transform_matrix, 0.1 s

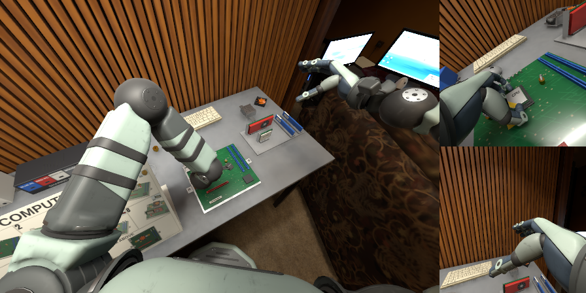R 529 -150 397, 26 83 -50, 94 -8 34, 81, tips 13 -10 103, 18 89 104, 3 90 105, -11 90 102. L 461 76 27, 21 -32 -92, -83 -56 1, 21, tips 14 -16 91, 14 -61 92, 6 -38 53, -9 -36 46. Base. Head 7 54. Camera 127 7 652, 58 7 -81, 12 -99 0
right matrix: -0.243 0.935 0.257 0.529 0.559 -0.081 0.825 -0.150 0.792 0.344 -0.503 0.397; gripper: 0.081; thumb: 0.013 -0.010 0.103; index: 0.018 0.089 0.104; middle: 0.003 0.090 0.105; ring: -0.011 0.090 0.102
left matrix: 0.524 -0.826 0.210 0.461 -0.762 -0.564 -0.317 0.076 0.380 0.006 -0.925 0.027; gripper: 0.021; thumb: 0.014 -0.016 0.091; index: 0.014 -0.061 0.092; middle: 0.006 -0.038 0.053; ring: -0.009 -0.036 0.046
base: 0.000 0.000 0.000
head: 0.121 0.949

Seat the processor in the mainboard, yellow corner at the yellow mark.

right matrix: -0.244 0.935 0.257 0.529 0.560 -0.080 0.825 -0.150 0.792 0.345 -0.504 0.397
left matrix: 0.516 -0.829 0.215 0.461 -0.763 -0.559 -0.324 0.076 0.388 0.003 -0.921 0.026; gripper: 0.006; thumb: 0.014 -0.024 0.089; index: 0.015 -0.051 0.089
